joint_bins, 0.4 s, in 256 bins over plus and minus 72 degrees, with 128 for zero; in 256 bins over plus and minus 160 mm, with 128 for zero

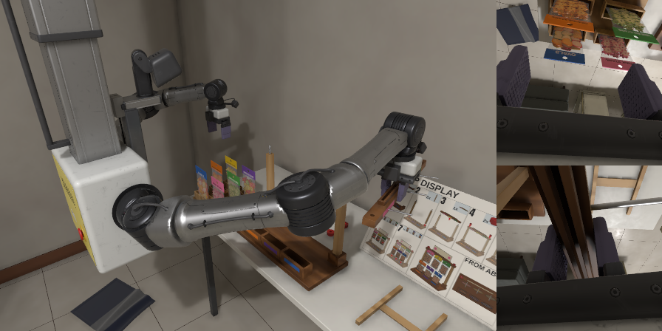R joints 118 55 -108 62 -78 100 -7, 582 -517 330, 3 1 -100, 23 -97 0, 29. L joints 107 45 -89 100 104 -101 56, 518 230 304, 0 0 -100, 0 -100 0, 94. Torso joints 188. Camera -167 -934 801, 52 73 -44, 80 -59 -4

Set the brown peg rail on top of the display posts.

130 121 129 125 130 131 147 47 128 128 128 128 128 128 128 255 128
